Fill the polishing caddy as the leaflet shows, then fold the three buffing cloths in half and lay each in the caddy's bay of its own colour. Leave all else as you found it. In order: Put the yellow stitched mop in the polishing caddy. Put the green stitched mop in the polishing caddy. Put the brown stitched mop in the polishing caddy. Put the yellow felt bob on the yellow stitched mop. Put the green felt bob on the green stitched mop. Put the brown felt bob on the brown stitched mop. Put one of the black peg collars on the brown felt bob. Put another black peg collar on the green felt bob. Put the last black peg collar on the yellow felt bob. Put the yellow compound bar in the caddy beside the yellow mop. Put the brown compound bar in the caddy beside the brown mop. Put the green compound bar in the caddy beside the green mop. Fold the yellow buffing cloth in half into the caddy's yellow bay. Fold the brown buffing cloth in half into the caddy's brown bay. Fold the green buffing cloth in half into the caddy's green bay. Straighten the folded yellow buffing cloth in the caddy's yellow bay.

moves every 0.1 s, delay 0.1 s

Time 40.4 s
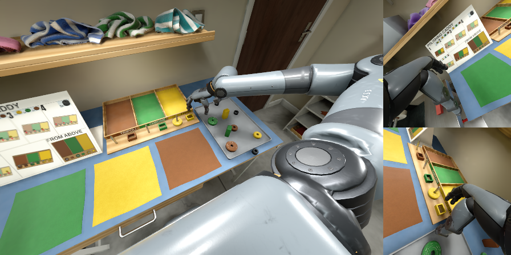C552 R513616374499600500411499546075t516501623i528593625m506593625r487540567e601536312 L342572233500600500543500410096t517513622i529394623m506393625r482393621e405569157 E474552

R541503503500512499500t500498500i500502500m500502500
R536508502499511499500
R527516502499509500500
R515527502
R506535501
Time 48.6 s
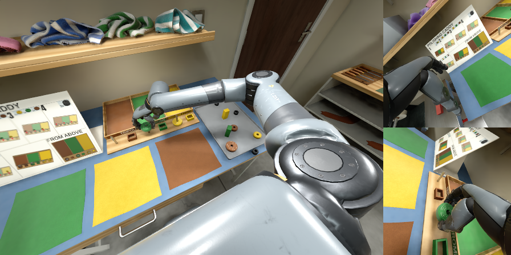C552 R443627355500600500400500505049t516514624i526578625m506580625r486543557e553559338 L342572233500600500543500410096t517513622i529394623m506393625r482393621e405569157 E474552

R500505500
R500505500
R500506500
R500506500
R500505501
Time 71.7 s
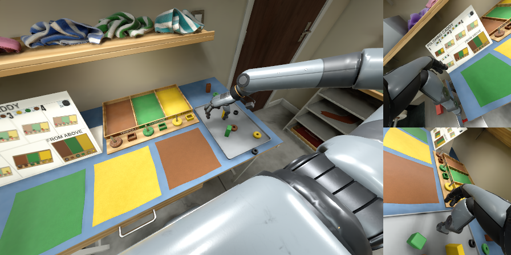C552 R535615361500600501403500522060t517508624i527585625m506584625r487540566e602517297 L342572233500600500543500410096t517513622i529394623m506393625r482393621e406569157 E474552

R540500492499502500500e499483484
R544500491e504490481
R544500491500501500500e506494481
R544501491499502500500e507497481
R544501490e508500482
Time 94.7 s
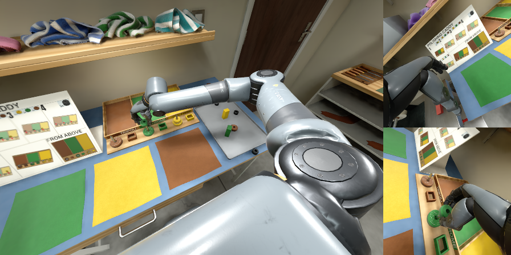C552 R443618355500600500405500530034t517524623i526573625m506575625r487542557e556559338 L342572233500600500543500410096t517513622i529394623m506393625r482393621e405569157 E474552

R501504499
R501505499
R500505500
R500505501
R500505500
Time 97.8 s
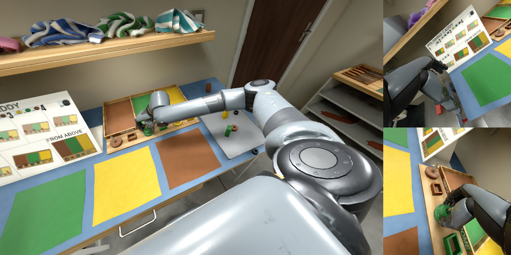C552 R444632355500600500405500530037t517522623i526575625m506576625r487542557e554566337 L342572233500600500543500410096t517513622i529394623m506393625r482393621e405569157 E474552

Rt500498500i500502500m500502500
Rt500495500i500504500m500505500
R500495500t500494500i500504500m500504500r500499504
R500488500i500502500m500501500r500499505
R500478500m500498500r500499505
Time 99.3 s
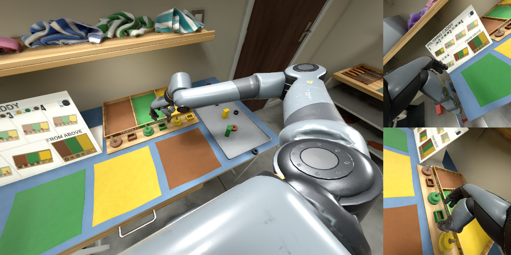C552 R470615358499600500406499533050t517514623i527580625m506581625r487540567e581549330 L342572233500600500543500410096t517513622i529394623m506393625r482393621e405569157 E474552

R543500506500502500500i500501500
R543500506t500499500i500501500m500501500
R542501506500501499500t500499500i500502500m500501500
R542501506500502499500t500499500m500501500
R543500506t500499500m500501500
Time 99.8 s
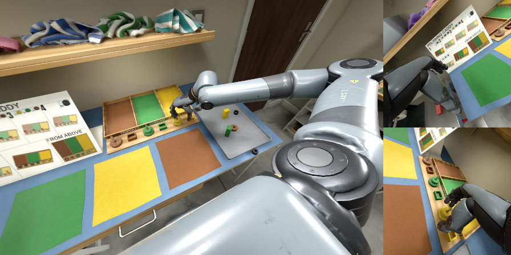C552 R493615362500600501406499535053t517512623i527582625m506582625r487540567e596541317 L342572233500600500543500410096t517513622i529394623m506393625r482393621e405569157 E474552

R543500505499501500500t500499500i500501500m500501500
R543500506499502500500t500498500m500501500
R542500505i500501500m500501500
R542501504500501500500m500501500
R543501501500502500500
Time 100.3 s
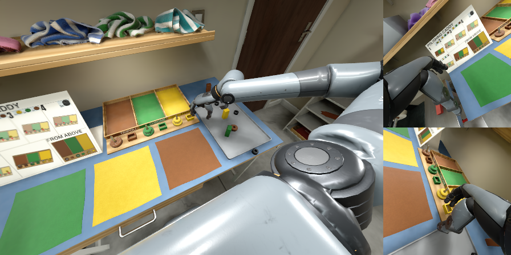C552 R517615364499600500408499538056t516510623i527583625m506583625r487540567e605531304 L342572233500600500543500410096t517513622i529394623m506393625r482393621e405569157 E474552

R543500499500503499500
R543500498500503499500
R543500498
R543500498499502500500
R542500498499503500500
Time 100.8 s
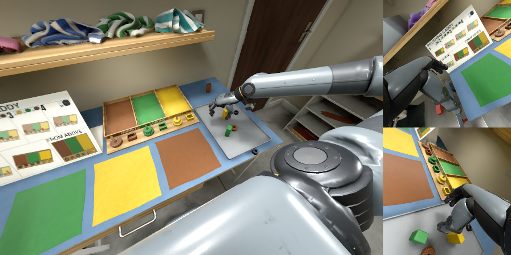C552 R541615364499600501409499542057t516510623i527583625m506583625r487540567e608522291 L342572233500600500543500410096t517513622i529394623m506393625r482393621e405569157 E474552

R540503498500503500500
R537507498500502500500
R526518499
R514529500499501499500
R505535500
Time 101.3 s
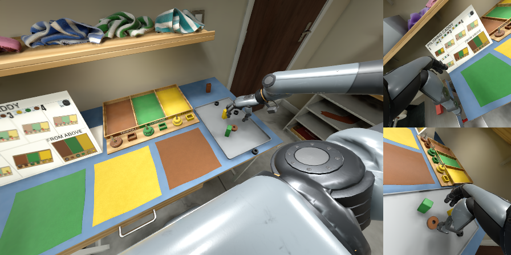C552 R558618363499600501411499546057t516510623i527583625m506583625r487540567e609521287 L342572233500600500543500410096t517513622i529394623m506393625r482393621e405569157 E474552

R501535500
R500528500
R500520500
R500513500
R499510500
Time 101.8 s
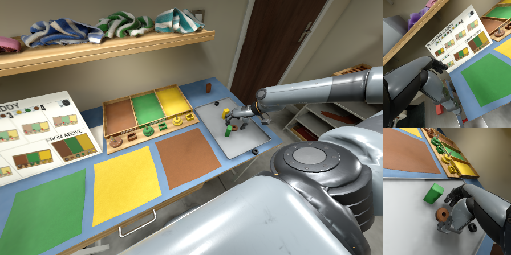C552 R560635362500600500411500546057t516510623i527583625m506583625r487540567e608527295 L342572233500600500543500410096t517513622i529394623m506393625r482393621e405569157 E474552

R500508500
R500506500
hold
hold
hold
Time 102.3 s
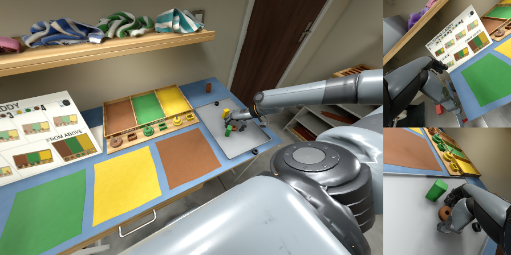C552 R559638363500600500411500546057t517509623i527583625m506583624r487540567e608528297 L342572233500600500543500410096t517513622i529394623m506393625r482393621e405569157 E474552

Rt500503500i500498500m500499500
Rt500504500
Rt501510500i500496500m500495500r500500498
Rt501516499i500493500m500492499r500500497
Rt501517498i499492499m500492498
R499501500t501516498i499492499m500492499r500500497
Rt501512498i499492499m500492499r500500497
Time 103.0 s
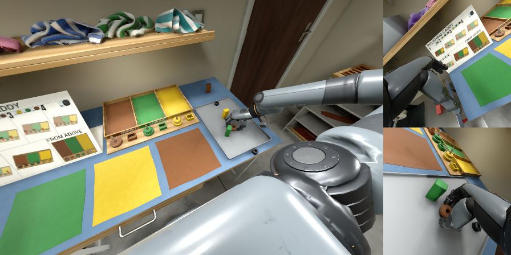C552 R560638363500600500411500546036t517523623i526575624m506576623r487540564e608528297 L342572233500600500543500410096t517513622i529394623m506393625r482393621e405569157 E474552

Rm500492499r500500497
Rt501512498i499492499m500492499r500500497
Rt501513498m500492499r500500497
R500499499t501513497
R500494499r500501498
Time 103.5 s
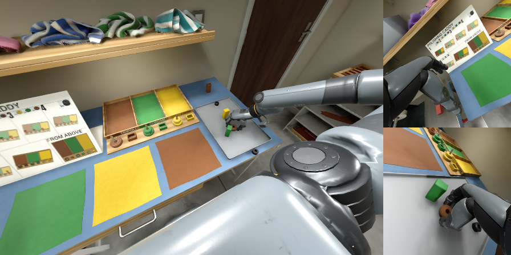C552 R559638362500600500411500546034t517523623i526573624m506574624r487540559e608528296 L342572233500600500543500410096t517513622i529394623m506393625r482393621e405569157 E474552

R500487500
R500477500
R500469500r500501499
R499463500
R497462499e504490478
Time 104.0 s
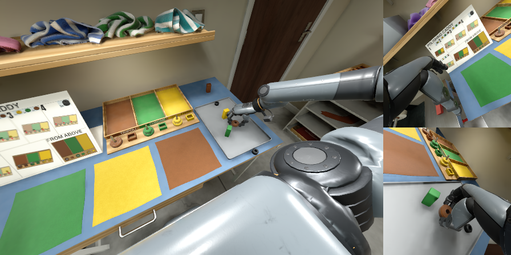C552 R559625362500600500411500547034t517523623i526573624m506574625r487542557e609522289 L342572233500600500543500410096t517513622i529394623m506393625r482393621e405569157 E474552

R489469499500498500500
R479478500500497500500
R469489500500497500500
R461496499500496500500
R458500499500495501500
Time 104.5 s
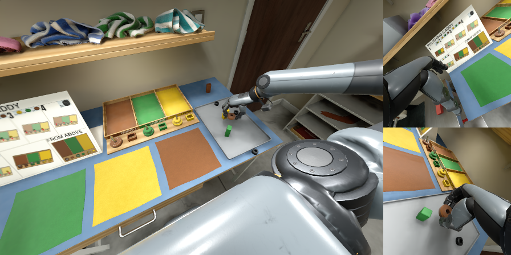C552 R546614362500600500409500542034t517523623i526573624m506574625r487542557e609522289 L342572233500600500543500410096t517513622i529394623m506393625r482393621e405569157 E474552

R457500499500495501500
R458500498500496500500
R458499498500496500500
R457499499500495500500
R457500499501495501500
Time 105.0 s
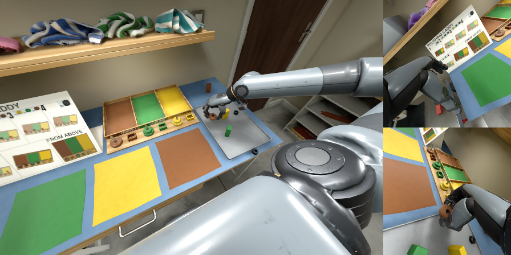C552 R525614361500600500406500535034t517523623i526573624m506574625r487542557e607527298 L342572233500600500543500410096t517513622i529394623m506393625r482393621e405569157 E474552

R458500497501497501500
R458500494500497500500
R459499492
R459499492
R458500491501499501500
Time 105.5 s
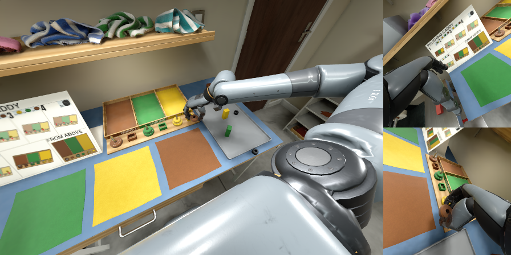C552 R500614358500600500404500529034t517523623i526573624m506574625r487542557e599538314 L342572233500600500543500410096t517513622i529394623m506393625r482393621e405569157 E474552

R459500490e479516523
R459500490500499501500
R459500490500499500500
R459500491500499500500
R459499491t500514497m500492497r500501499
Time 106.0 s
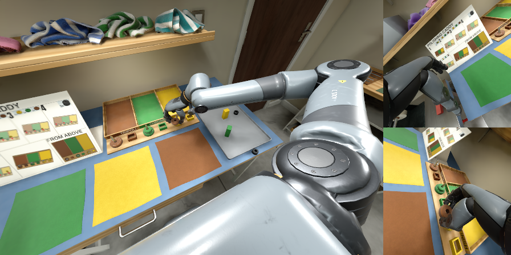C552 R477614353500600500404500527034t517523623i526573624m506574625r487542557e586548327 L342572233500600500543500410096t517513622i529394623m506393625r482393621e405569157 E474552

R459500490500499501500
R458500490
R459500490501499500500e465511515
R459500490501499500500
R459499491500499500500
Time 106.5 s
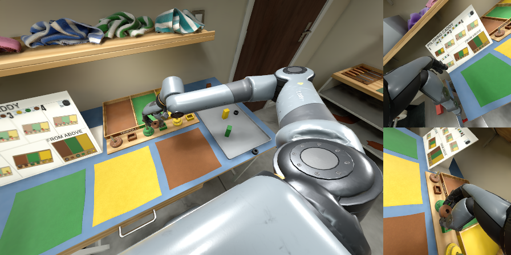C552 R456615349500600501403500526034t516523623i526573624m506574624r486543556e571554334 L342572233500600500543500410096t517513622i529394623m506393625r482393621e405569157 E474552

R459499490500499500500
R459500490500499501500
R459500490500499501500
R459500490
R458499490501499500500e458500500
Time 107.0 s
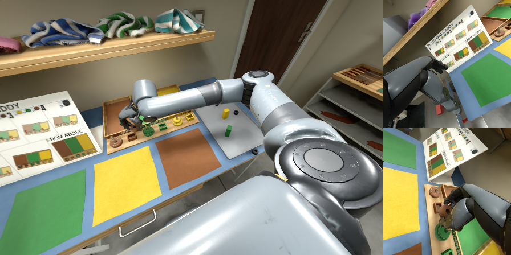C552 R431615343500600500403500524034t516523623i526573624m506574624r486543556e545560339 L342572233500600500543500410096t517513622i529394623m506393625r482393621e405569157 E474552

R459500491501498501500
R460500491
R463502491
R468503493500500500500
R477506495
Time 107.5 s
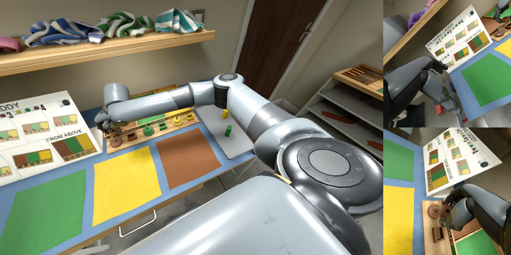C552 R410615339500600500402500522034t516523623i526573624m506574624r486543556e524561336 L342572233500600500543500410096t517513622i529394623m506393625r482393621e405569157 E474552

R486507497
R494505499
Rt502514497i500494499
hold
hold
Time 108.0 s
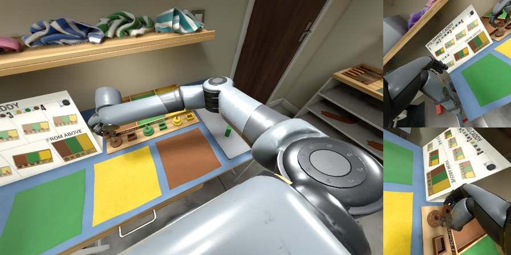C552 R406617338500600501402500522034t517523623i526573624m506573624r486543556e520562334 L342572233500600500543500410096t517513622i529394623m506393625r482393621e405569157 E474552

R500500500
R500502501500499500500
R500504502
R500506502
R500506501499500500500
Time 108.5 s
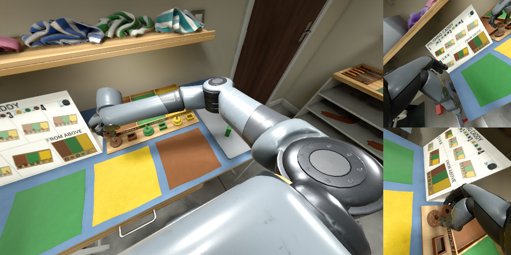C552 R406619338500600501402500521034t517523623i526573624m506573624r486543556e520562334 L342572233500600500543500410096t517513622i529394623m506393625r482393621e405569157 E474552

R500505500
R500505500
R500505500
R500505500
R500505500
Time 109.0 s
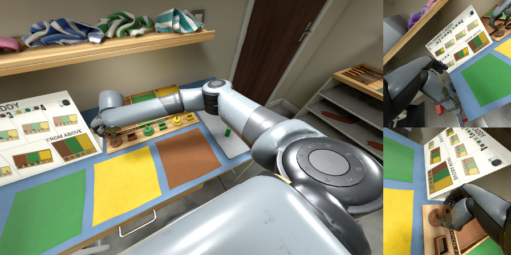C552 R406622338500600500402500521034t517523623i526573624m506573624r486543556e520564333 L342572233500600500543500410096t517513622i529394623m506393625r482393621e405569157 E474552

R500506500
R500506500
R501507500
R501506500
R501506499
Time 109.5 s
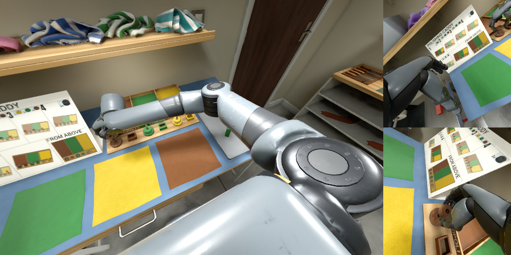C552 R406625339500600500402500521034t517523623i526573624m506573624r486543556e520565333 L342572233500600500543500410096t517513622i529394623m506393625r482393621e405569157 E474552

R500506499
R500506499
R500506500
R501505500e500499500
R501505500
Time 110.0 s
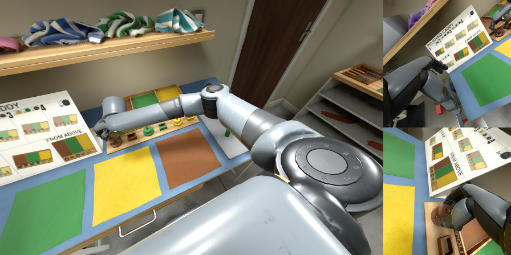C552 R406628338500600500402500521034t517523623i526573624m506574624r486543556e519567332 L342572233500600500543500410096t517513622i529394623m506393625r482393621e405569157 E474552

R500505500
R500506499
R501506500
R501506500
R500506500
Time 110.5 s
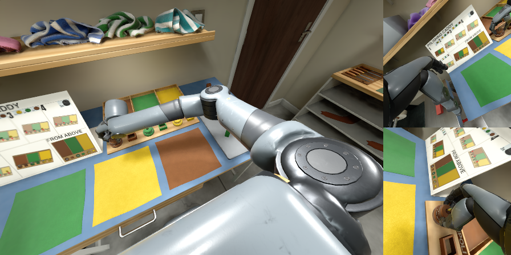C552 R406631338500600500402500521034t517523623i526573624m506574624r486543556e519568332 L342572233500600500543500410096t517513622i529394623m506393625r482393621e405569157 E474552

R500504499
hold
hold
Rt500507499i500497500m500496499
Rt500499500i500499500m500499500
Ri500501500m500501500
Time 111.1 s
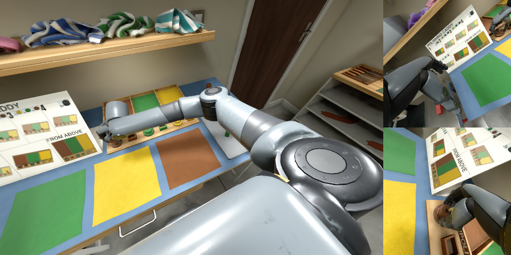C552 R406632338500600500402500521035t517523623i526574625m506574624r486543556e519569332 L342572233500600500543500410096t517513622i529394623m506393625r482393621e405569157 E474552

Rt500499500i500502500m500501500
Rt500498500i500502500m500502500
Rt500497500i500503500m500503500
R500499500t501496500i500503500m500504500
R500494501t500496500i500502500r500500501
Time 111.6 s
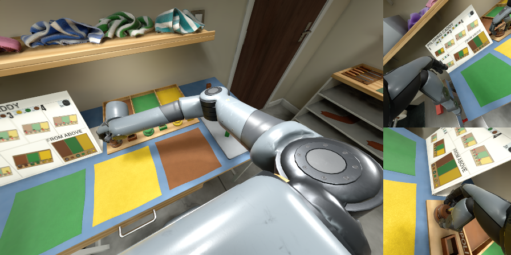C552 R406632338500600500402500521043t517519623i526578625m506578624r486543556e519569332 L342572233500600500543500410096t517513622i529394623m506393625r482393621e405569157 E474552

R500487501t500496500m500501500r500499505
R501477500r500499506
R501468500r500499505
R506467502r500499505
R513470504500501500500r500499504e513484508
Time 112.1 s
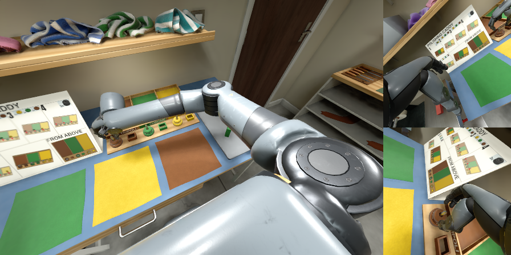C552 R407620339500600500402500521047t517515623i526578625m506579624r487541563e521563334 L342572233500600500543500410096t517513622i529394623m506393625r482393621e405569157 E474552

R524480507r500499504e524487510
R536492511500502500500e535494510
R543500513e542499508
R543500514500502500500m500499500e541496506
R543501513500502499500e542497503
